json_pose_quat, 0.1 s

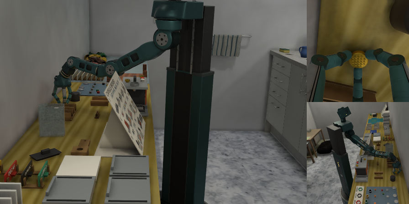R 258 -599 19, 0 0 -100, -55 84 0, 32, tips 0 -22 152, 22 12 152, -22 13 152. Base. Camera 1470 1143 620, -72 -63 -27, -66 75 3
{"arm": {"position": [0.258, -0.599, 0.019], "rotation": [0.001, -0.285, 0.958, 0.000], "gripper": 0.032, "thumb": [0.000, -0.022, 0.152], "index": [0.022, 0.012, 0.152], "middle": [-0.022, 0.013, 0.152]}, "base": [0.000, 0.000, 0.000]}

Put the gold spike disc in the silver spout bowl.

{"arm": {"position": [0.258, -0.599, 0.036], "rotation": [0.001, -0.285, 0.958, -0.001], "gripper": 0.018, "thumb": [0.000, -0.010, 0.147], "index": [0.006, 0.004, 0.144], "middle": [-0.006, 0.003, 0.145]}}
